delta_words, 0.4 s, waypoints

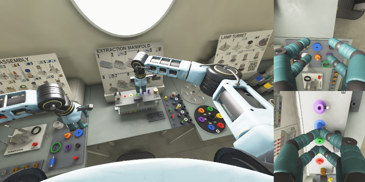R 20 533 383, 2 100 1, 19 0 -98, 0, tips 19 -4 130, 19 7 131, -19 4 130, -19 -5 130. L -265 499 171, 0 100 0, 21 0 -98, 32, tips 19 24 131, 19 -24 131, -19 -24 131, -19 23 131. Base. Head -5 55. Camera 718, 0 82 57, 100 0 0

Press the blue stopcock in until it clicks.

R right 43 up 27 near 16 tipleft 1 open 31t500481501i500517501m500519501r500481501 L right 1 up 1 away 1 close 1t500499499i500499500m500500500r500500500 B500500500 E499500
